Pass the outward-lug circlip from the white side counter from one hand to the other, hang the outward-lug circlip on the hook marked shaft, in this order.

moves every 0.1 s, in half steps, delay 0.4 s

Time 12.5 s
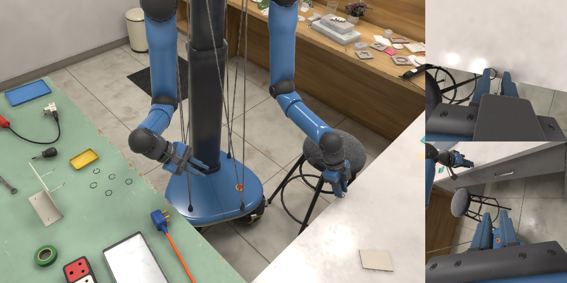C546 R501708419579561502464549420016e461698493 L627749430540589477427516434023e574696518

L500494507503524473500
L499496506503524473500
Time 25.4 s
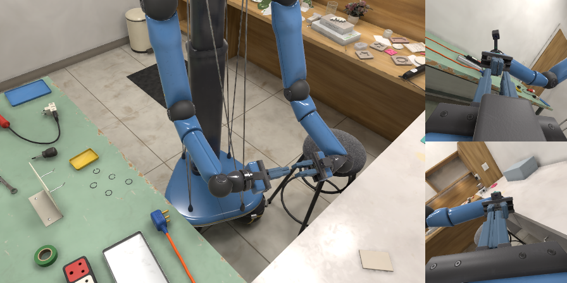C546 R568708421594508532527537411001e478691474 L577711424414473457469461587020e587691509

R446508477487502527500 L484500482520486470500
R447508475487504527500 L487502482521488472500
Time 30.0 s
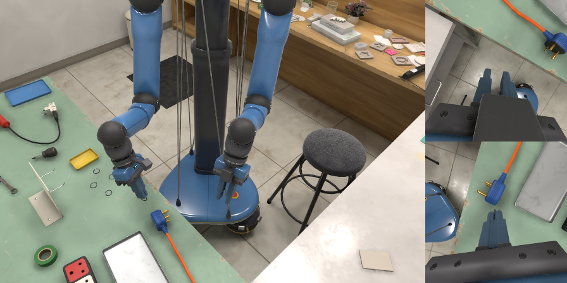C546 R444715402526594477461488409001e440692490 L506711394480593468415500553020e541690479

B502494438
B502495446
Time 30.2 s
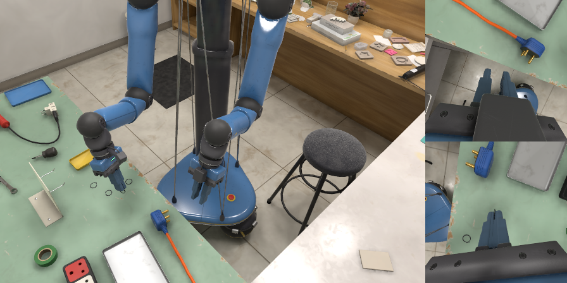C546 R426715410523594473450488414001e433692497 L487711394477593471422500563020e532690475

B501496454
B500497464
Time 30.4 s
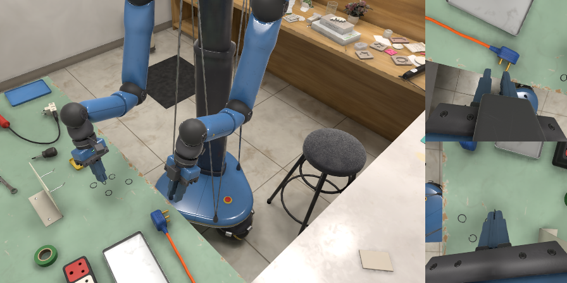C546 R411715419520594471441488420001e427692505 L470711397474593474430500571020e523690472

B500498475
B501498486
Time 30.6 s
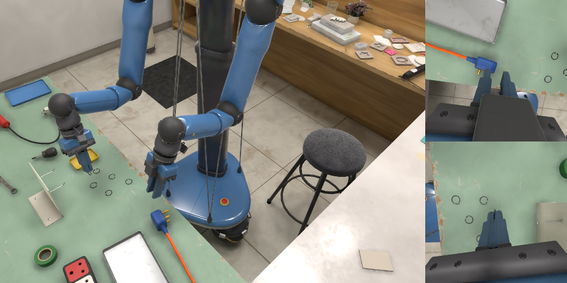C546 R399715428518593469434488426001e423692511 L455711400471593476436500577020e516690470

hold
hold
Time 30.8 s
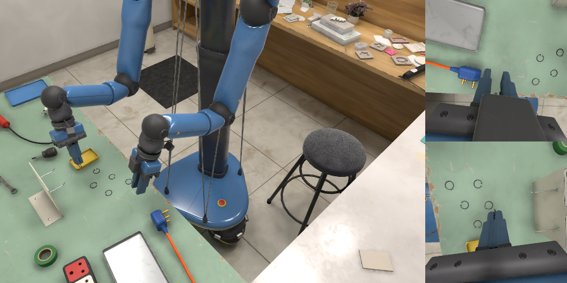C546 R391715435516594468429488430001e421692516 L445711403470593478442500581020e511690470

hold
hold
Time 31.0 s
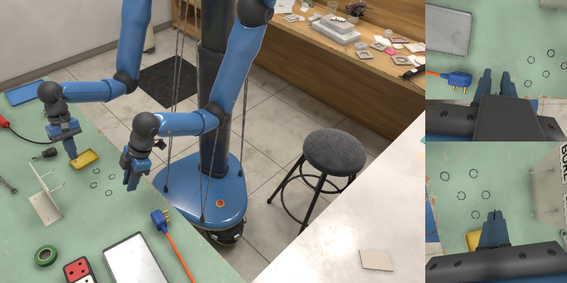C546 R387715439514593468427488433001e420692518 L440711406469593479445500583020e509690469

hold
hold
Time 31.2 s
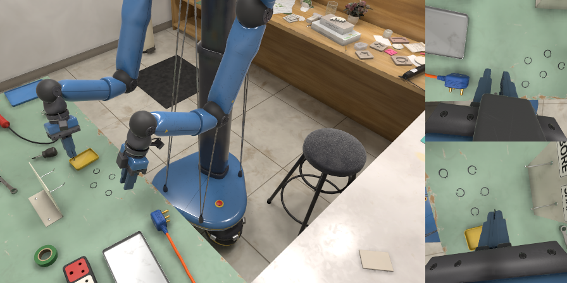C546 R386715439514594468427488433001e420692518 L440711406469593479445500583020e509690469

hold
hold
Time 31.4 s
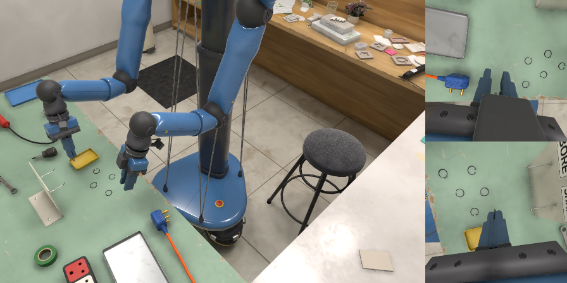C546 R386715439514594468427488433001e420692518 L440711405469593479445500583020e509690469

R488502488
R475502476
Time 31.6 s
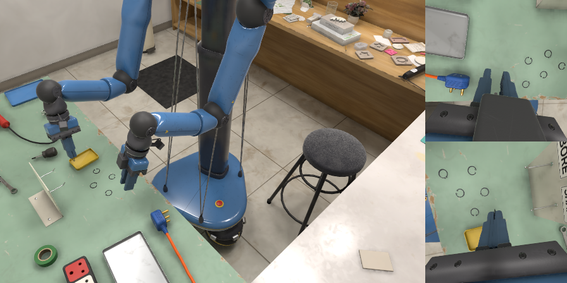C546 R387715439514594468427488433001e420692518 L440711405469593479445500583020e509690469

R465502466
R459504461502500500500
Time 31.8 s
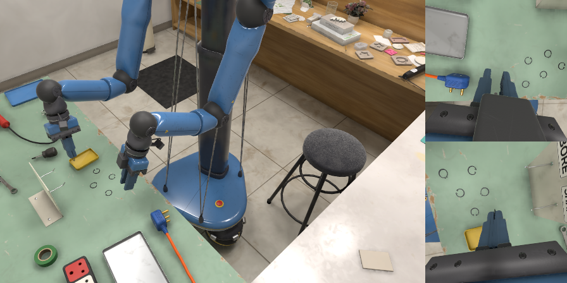C546 R386715439514594468427488433001e420692518 L440711406469593479445500583020e509690469

R464504468
R471500475500500502500
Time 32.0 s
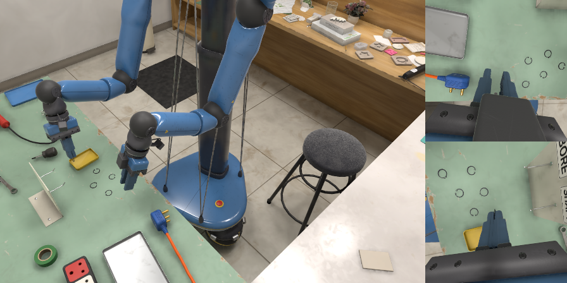C546 R385716437514594468427488433001e418691515 L440711405469593479445500583020e509690469

R477498478
R481498481
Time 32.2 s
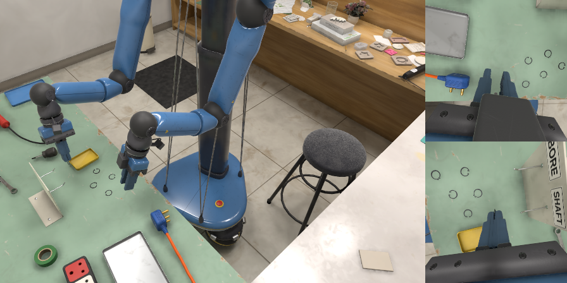C546 R380716433514594468427488433001e415688511 L440711405469593479445500583020e509690469

R480500483
R480502485
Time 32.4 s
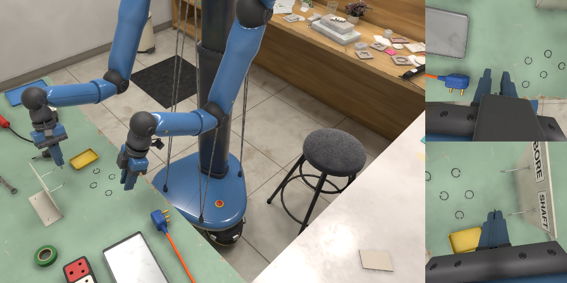C546 R377717429514594469427489433001e412686509 L440711405469593479445500583020e509690469

R484504485
R488508488
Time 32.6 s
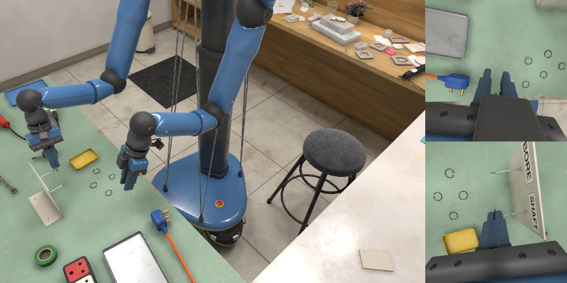C546 R374716427514594469427488433001e411684507 L440711405469593479445500583020e509690469

R491508491
R493506493
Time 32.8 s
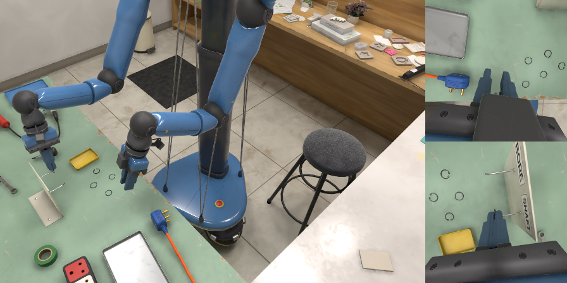C546 R372717425514594469427488433001e409683505 L440711405469593479445500583020e509690469

hold
hold
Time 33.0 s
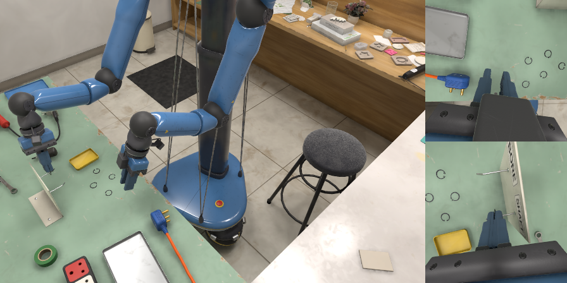C546 R370717423514594469427488433001e408682504 L440711405469593479445500583020e509690469

hold
R502500500500500500512
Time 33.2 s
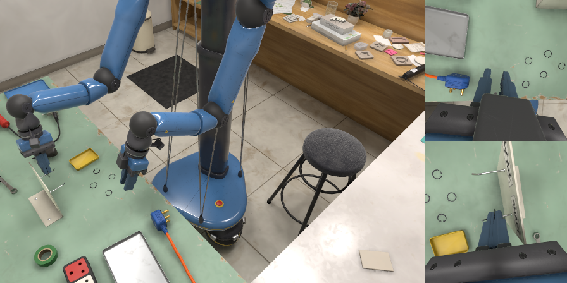C546 R369718422514594469427488433001e408681503 L440711405469593479445500583020e509690469

hold
hold
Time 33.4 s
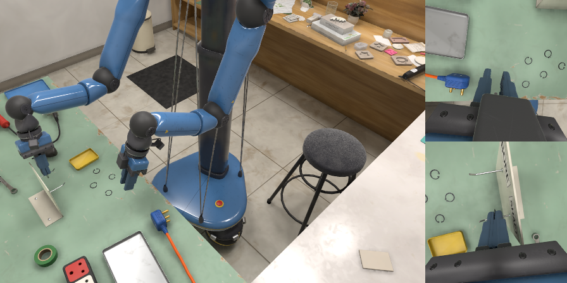C546 R369719422514594468427488433001e408681503 L440711405469593479445500583020e509690469

hold
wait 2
R499494504
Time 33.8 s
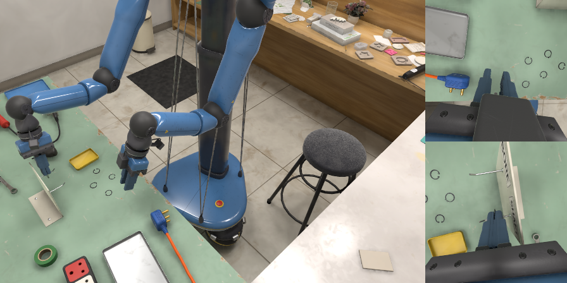C546 R369719422514594468427488433006e408681503 L440711405469593479445500583020e509690469

R499486506
R504478515500500500540
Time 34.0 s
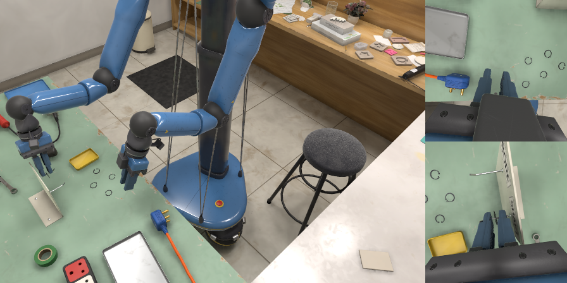C546 R369719422514594468427488433013e408681503 L440711405469593479445500583020e509690469

R517472533500500502540
R532474553499500506540
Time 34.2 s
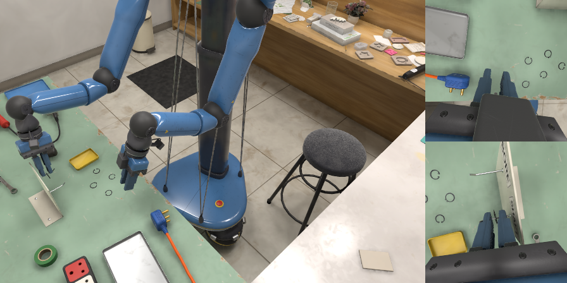C546 R369719422514594468427488433013e408681503 L440711405469593479445500583020e509690469

R546480572498502512540
R552486585497502518540
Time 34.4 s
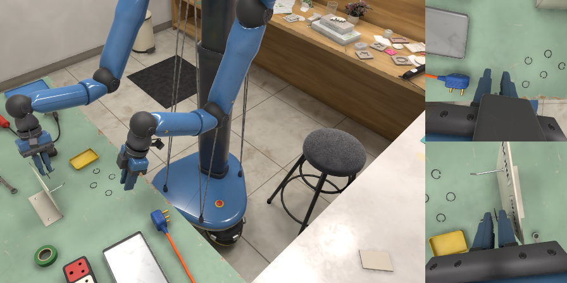C546 R369717423514594468427488433013e408682504 L440711405469593479445500583020e509690469

R554490587497502522540
R545492576499502520538
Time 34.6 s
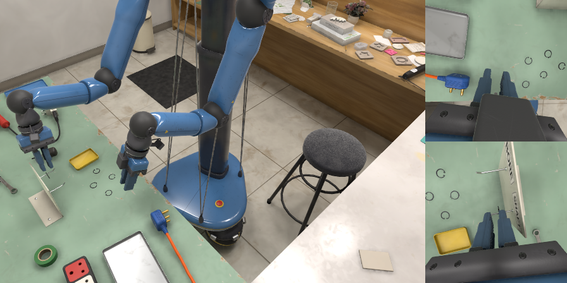C546 R371714428512594468427487433020e411685508 L440711405469593479445500583020e509690469

R532494555500502514500
R518498531499500508500
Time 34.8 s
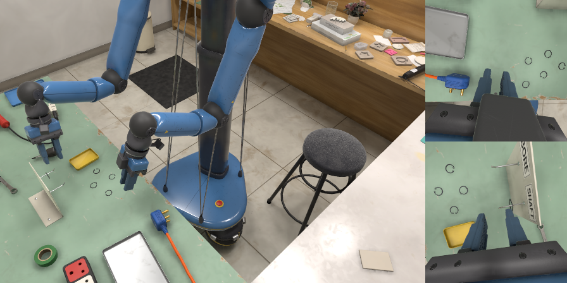C546 R377712436507594467427482434048e418691516 L440711405469593479445500583020e509690469

hold
R500500502
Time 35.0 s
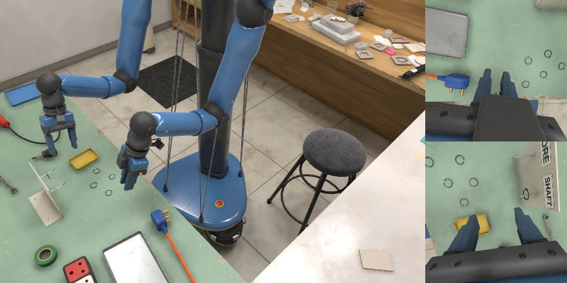C546 R383711446498594466429475435077e425695525 L440711406469593479445500583020e509690469

R500500500
hold
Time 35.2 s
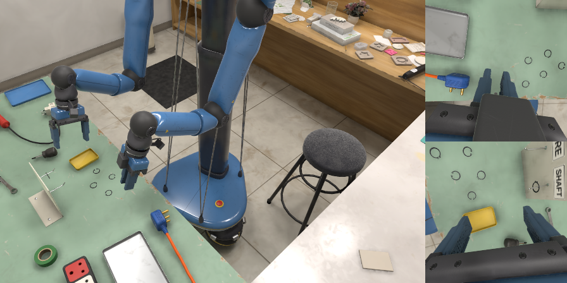C546 R386710451494594465430471435094e428696529 L440711406469593479445500583020e509690469

hold
hold
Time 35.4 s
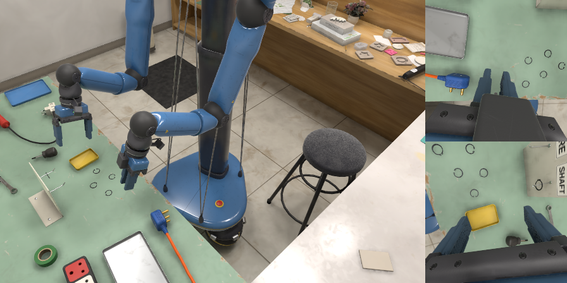C546 R386710452493593465430470435094e428696529 L440711405469593479445500583020e509690469

hold
hold
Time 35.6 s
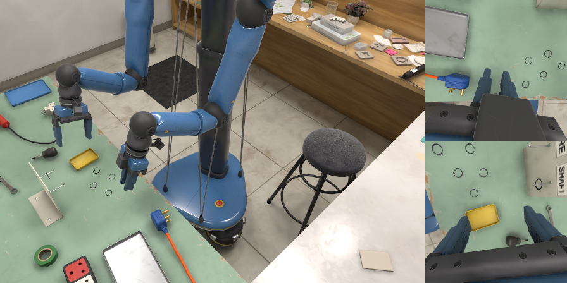C546 R386710452493593465430471435094e428696529 L440711405469593479445500583020e509690469

hold
hold
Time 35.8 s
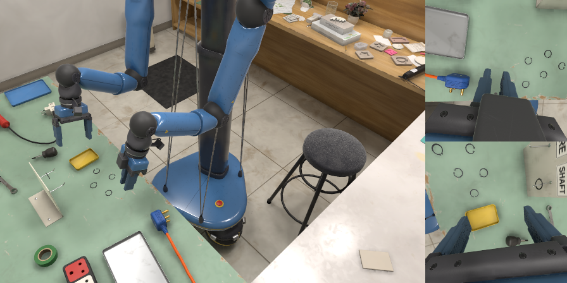C546 R386710452493593465430471435094e428696529 L440711405469593479445500583020e509690469

hold
hold
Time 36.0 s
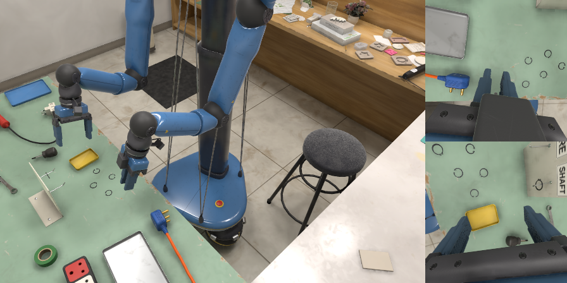C546 R386710452493593465430471435094e428696529 L440711405469593479445500583020e509690469

hold
hold
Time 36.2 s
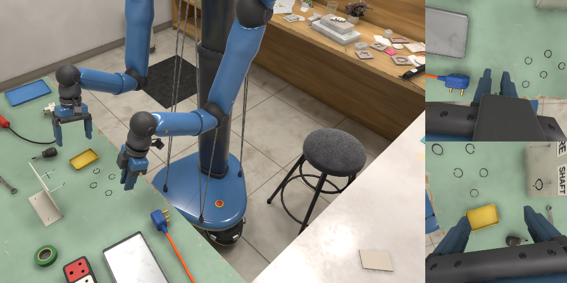C546 R386710452493593465430471435094e428696529 L440711405469593479445500583020e509690469

hold
hold
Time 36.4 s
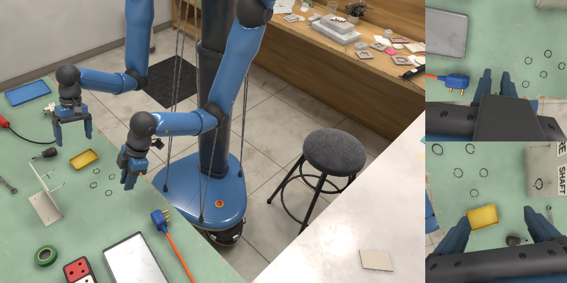C546 R386710452493593465430471435094e428696529 L440711405469593479445500583020e509690469

hold
hold
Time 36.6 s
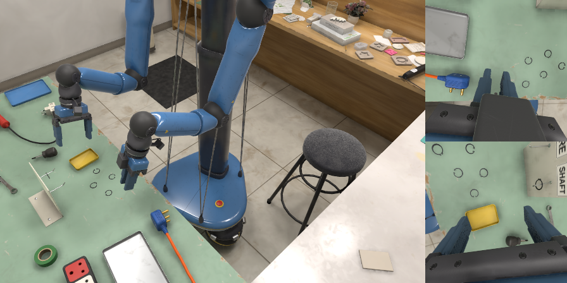C546 R386710452493593465430471435094e428696529 L440711405469593479445500583020e509690469

hold
hold
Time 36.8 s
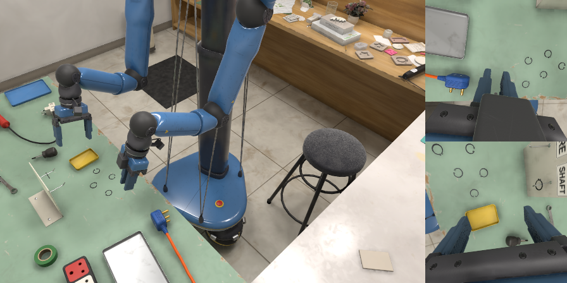C546 R386710452493593465430471435094e428696529 L440711405469593479445500583020e509690469

hold
hold
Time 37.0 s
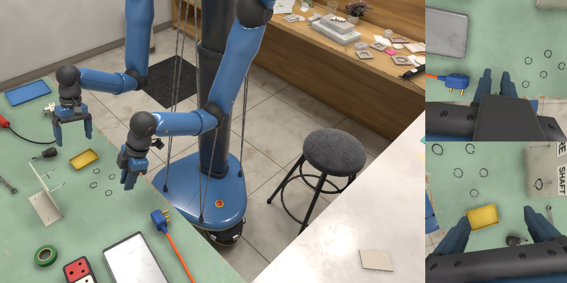C546 R386710452493593465430471435094e428696529 L440711405469593479445500583020e509690469

hold
hold
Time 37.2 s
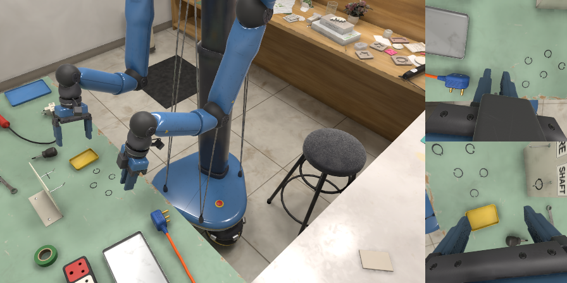C546 R386710452493593465430471435094e428696529 L440711405469593479445500583020e509690469

hold
hold
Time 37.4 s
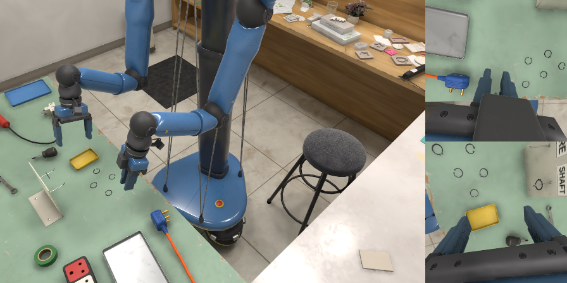C546 R386710452493593465430471435094e428696529 L440711405469593479445500583020e509690469

hold
hold
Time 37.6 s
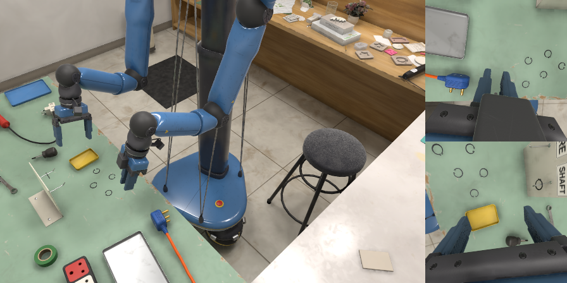C546 R386710452493593465430471435094e428696529 L440711405469593479445500583020e509690469

hold
hold
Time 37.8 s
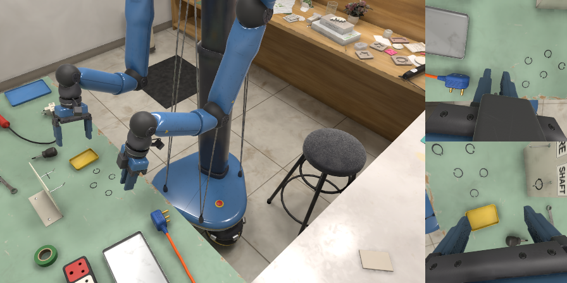C546 R386710452493593465430471435094e428696529 L440711405469593479445500583020e509690469

hold
hold
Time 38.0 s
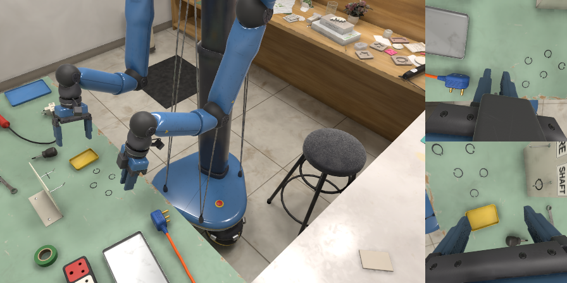C546 R386710452493593465430471435094e428696529 L440711405469593479445500583020e509690469

hold
hold
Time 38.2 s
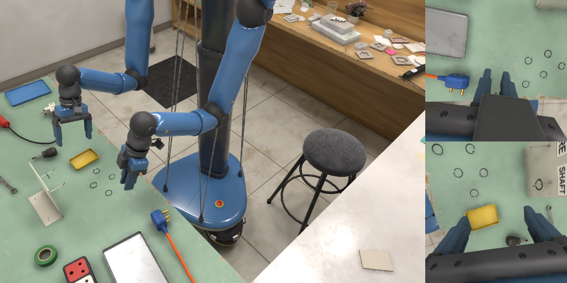C546 R386710452493593465430471435094e428696529 L440711405469593479445500583020e509690469

hold
hold
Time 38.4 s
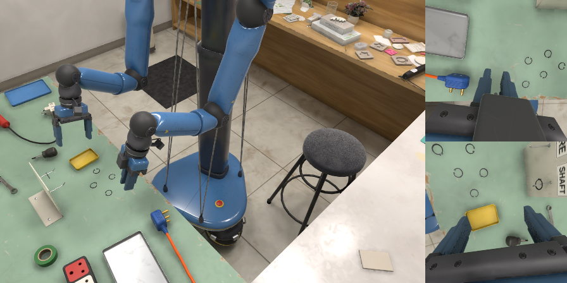C546 R386710452493593465430471435094e428696529 L440711405469593479445500583020e509690469

hold
hold
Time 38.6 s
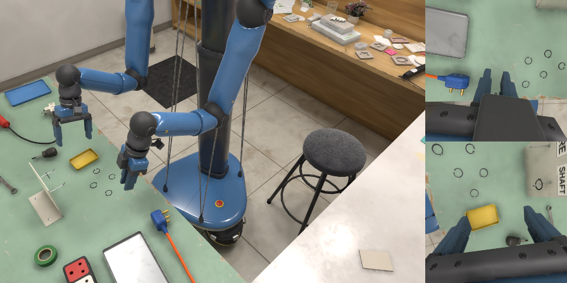C546 R386710452493593465430471435094e428696529 L440711405469593479445500583020e509690469

hold
hold
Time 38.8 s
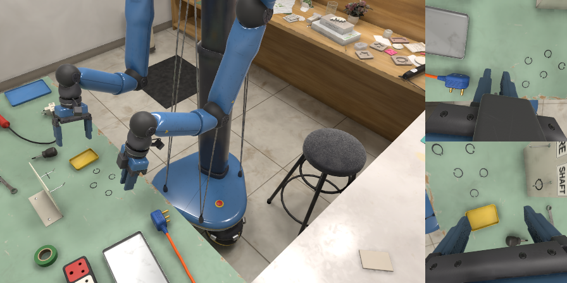C546 R386710452493593465430471435094e428696529 L440711405469593479445500583020e509690469

hold
hold
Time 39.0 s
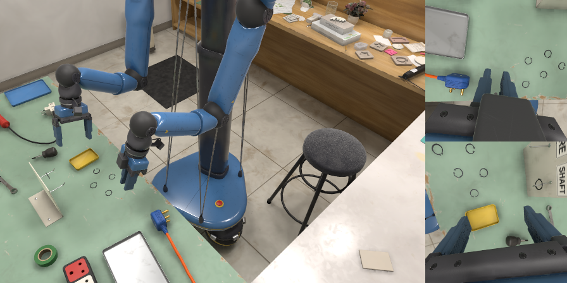C546 R386710452493593465430471435094e428696529 L440711405469593479445500583020e509690469

hold
hold
